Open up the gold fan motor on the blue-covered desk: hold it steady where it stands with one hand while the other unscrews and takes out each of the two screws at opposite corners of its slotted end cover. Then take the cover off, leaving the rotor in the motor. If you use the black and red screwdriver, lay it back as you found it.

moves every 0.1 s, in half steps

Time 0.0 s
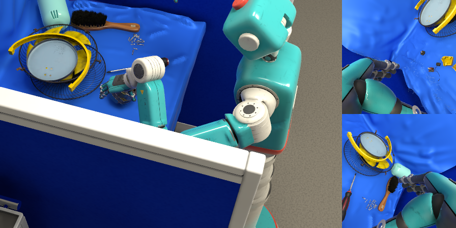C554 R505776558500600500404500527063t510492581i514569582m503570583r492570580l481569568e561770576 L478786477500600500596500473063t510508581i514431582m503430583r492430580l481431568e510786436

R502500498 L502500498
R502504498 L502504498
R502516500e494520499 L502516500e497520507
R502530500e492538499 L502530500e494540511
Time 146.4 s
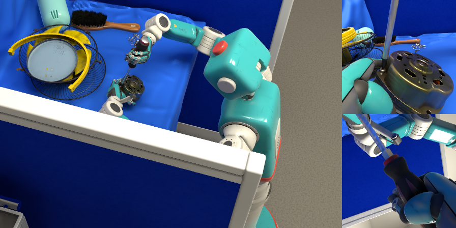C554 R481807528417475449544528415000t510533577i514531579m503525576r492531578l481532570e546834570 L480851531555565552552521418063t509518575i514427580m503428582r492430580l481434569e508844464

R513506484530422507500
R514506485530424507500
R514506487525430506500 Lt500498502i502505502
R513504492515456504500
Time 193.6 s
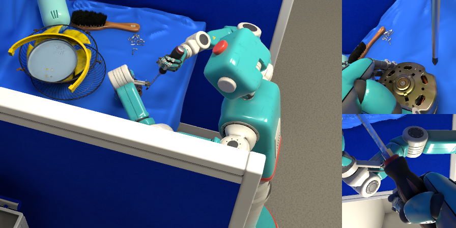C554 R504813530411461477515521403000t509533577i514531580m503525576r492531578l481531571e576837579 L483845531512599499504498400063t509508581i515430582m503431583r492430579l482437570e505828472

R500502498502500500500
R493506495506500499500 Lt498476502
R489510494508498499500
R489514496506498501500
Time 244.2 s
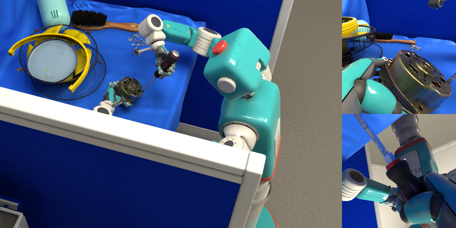C554 R507822524487501401580558490000t509534577i514530579m503525576r492531578l481531571e543832568 L478850528569554549550514414063t509512579i514425579m503425580r491426578l481433569e507839468

R508496499
R506492499496504501500
R498488500477540498500
R489486504459576497500
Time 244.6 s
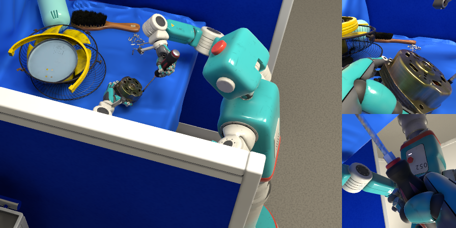C554 R505821524469490406577556469000t509534577i514530579m503525576r492531578l482531571e546833570 L478851528569554549550514414063t511512579i514425579m503425580r491427579l481433569e507840468

R486486511449596497500 Lt498497501
R486488515444600495500
R489492518444600495500
R491496518451594496500
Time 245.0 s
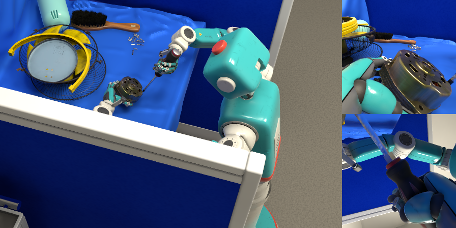C554 R501818529416465459532528410000t509534577i514530579m503525576r492531578l482531571e569840577 L478850528569554549550514414063t510512579i514425579m502425580r491427579l481433569e507840468

R496498513469560497500
hold
R500498500498504500500
hold
hold
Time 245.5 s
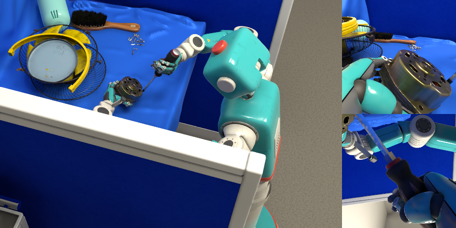C554 R500818531410462478516519403000t509534577i514530579m503525576r492531578l482531571e575840578 L478850528569554549550514414063t510512579i514425579m502425580r491427579l481433569e507840468

R500502498498500500500
R498504498
R498506498
R500506498502498500500 Lt498496501m501506502
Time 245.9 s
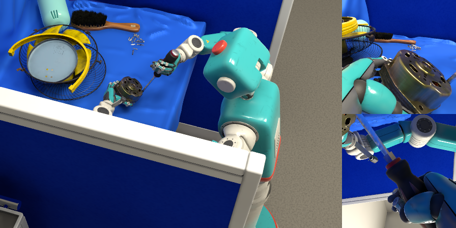C554 R499819531410462478516518403000t509534577i514530579m503525576r492531578l481531571e574841577 L478850528569554549550514414063t510512579i514425579m502425580r491427578l481433569e507840468

R503504495508484501500
R503504491518466501500
R504504485531444503500
R507506481539426505500 Lt501496501
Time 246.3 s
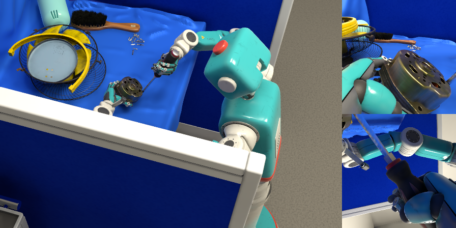C554 R500819529418466454537531412000t509534577i514530579m503525576r492531578l481531571e569841577 L478850528569554549550514414063t509512579i514425579m503424580r491426578l481433569e507839468

R513508482545412504500
R515510483549406504500
R516510485550408506500
R516510489543418505500
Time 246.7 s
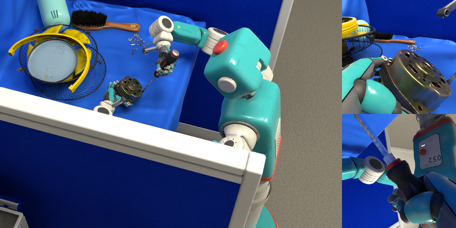C554 R504821525459485410574552457000t509534577i514530579m503525576r492531578l481531571e548835571 L478850528569554549550514414063t509511579i515425579m503424580r491426578l481433569e507839468

R511508494527448502500
R505504495 Lt502497501i498505502m499507501
hold
R502502498500498500500i499485490l502497499
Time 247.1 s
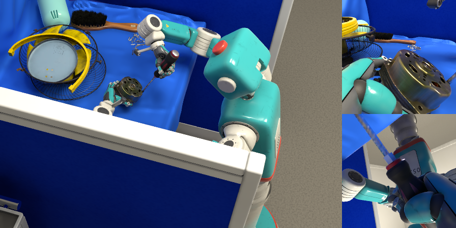C554 R507822524488500401581558490000t509534577i514530579m503525576r492531578l481531571e542832568 L478850528569554549550514414063t510512579i514425579m503424580r491426578l481433569e507839468

hold
hold
hold
R504500497
R506496497
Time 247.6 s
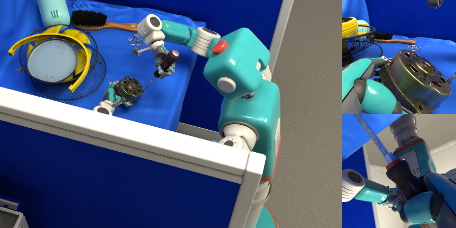C554 R507822524488501401581558491000t509534577i514530579m503525576r492531578l481531570e542831568 L478850528569554549550514414063t511512579i514425579m503425580r491426578l481433569e507839468

R504490499496506501500 Lt499497501i498505502m500506502
R498488500478540500500
R490488504457576497500
R486488511446596495500
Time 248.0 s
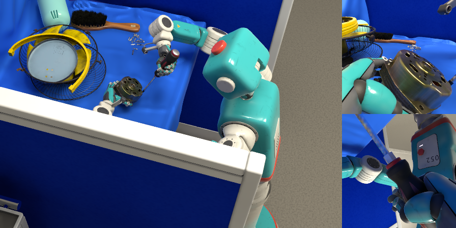C554 R504820525453481414571551451000t509534577i514530579m503525576r492531578l482530570e551836572 L478850528569554549550514414063t511512579i514425579m503425581r491427579l481433569e507840468

R484488515444600495500
R489492518446600495500
R493496519451594496500
R498496514469560497500
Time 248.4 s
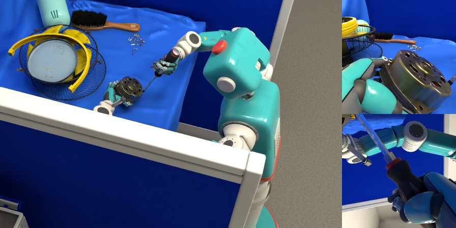C554 R500818530411462473520521404000t509534577i514530579m503525576r492531578l482530570e573841577 L478850528569554549550514414063t510512579i514425579m503425581r491427579l481433569e507840468

R501498506488522500500
R500498500
Lt498496501
hold
R502500498500502500500
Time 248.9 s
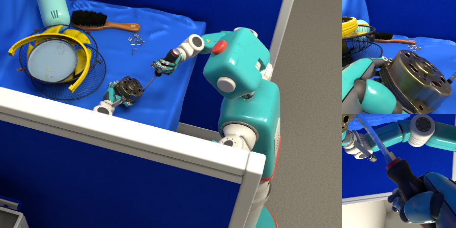C554 R500818531410462478516518403000t509534577i514530579m503525576r492531578l482530570e575841577 L478850528569554549550514414063t510512579i514425579m503425581r491427579l481433569e507840468

R500502498
R500504498
R500506498
R500506498502498500500
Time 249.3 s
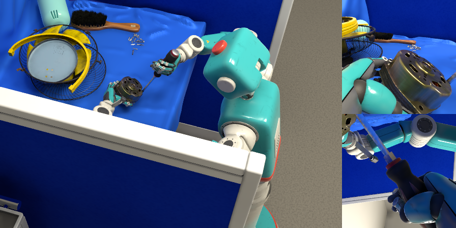C554 R499819531410462479515518403000t509534577i514530579m503525576r492531578l482530570e575841577 L478850528569554549550514414063t509512579i514425579m503425581r491427579l481433569e507840468

R501504494510484500500
R500504490518466501500
R504504485531444503500
R509506482541426503500 Lt501496501
